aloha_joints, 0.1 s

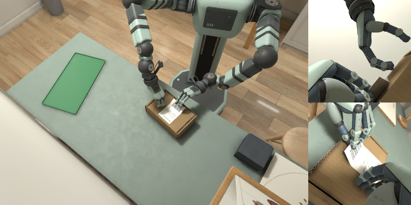R joints 128 39 35 97 28 -21 -76, 536 -219 939, -10 -12 -99, 65 74 -15, 49, tips 13 10 104, 18 69 105, 3 74 106, -10 70 102. L joints 96 1 31 97 -58 56 -92, 541 -115 935, 65 -46 -61, -47 39 -79, 0, tips 15 -34 104, 21 -42 105, 2 -41 104, -10 -49 101. Torso joints 719. Base. Camera 1061 -83 1878, -46 -14 -88, -24 97 -3
[1.680, 0.019, 0.548, 1.700, -1.010, 0.971, -1.600, 0.00, 0.015, -0.034, 0.104, 0.021, -0.042, 0.105, 0.002, -0.041, 0.104, -0.010, -0.049, 0.101, 2.231, 0.685, 0.617, 1.687, 0.493, -0.359, -1.331, 0.61, 0.013, 0.010, 0.104, 0.018, 0.069, 0.105, 0.003, 0.074, 0.106, -0.010, 0.070, 0.102, 0.719, 0.000, 0.000, 0.000]

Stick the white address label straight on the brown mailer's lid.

[1.682, 0.021, 0.549, 1.703, -1.006, 0.971, -1.599, 0.01, 0.015, -0.055, 0.094, 0.017, -0.031, 0.101, 0.004, -0.033, 0.100, -0.010, -0.049, 0.101, 2.206, 0.645, 0.653, 1.627, 0.470, -0.379, -1.296, 0.59, 0.013, 0.010, 0.104, 0.018, 0.068, 0.105, 0.003, 0.070, 0.105, -0.010, 0.069, 0.102, 0.719, 0.000, 0.000, 0.000]
